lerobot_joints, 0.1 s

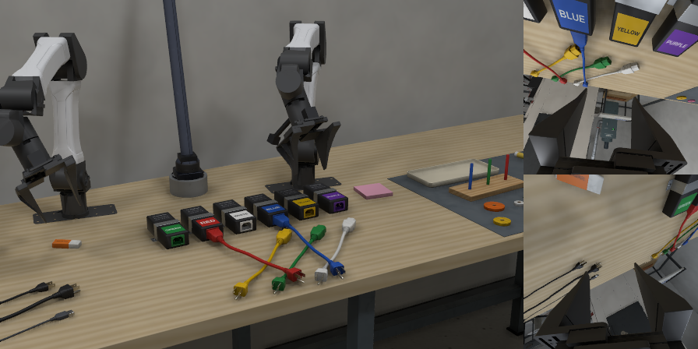R joints -24 -10 117 54 58 -25, 332 -342 122, 47 36 -80, -18 93 32, 75. L joints 28 -27 126 49 113 32, 300 224 136, 61 12 -78, -18 98 1, 75. Camera 1884 -395 719, -90 29 -33, 31 95 -1
{"right_j1.pos": -24.4, "right_j2.pos": -9.7, "right_j3.pos": 116.7, "right_j4.pos": 53.8, "right_j5.pos": 58.3, "right_j6.pos": -24.6, "right_grip.pos": 100, "left_j1.pos": 28.1, "left_j2.pos": -26.6, "left_j3.pos": 126.2, "left_j4.pos": 48.7, "left_j5.pos": 113.2, "left_j6.pos": 31.6, "left_grip.pos": 100}

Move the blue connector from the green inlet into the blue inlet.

{"done": true}
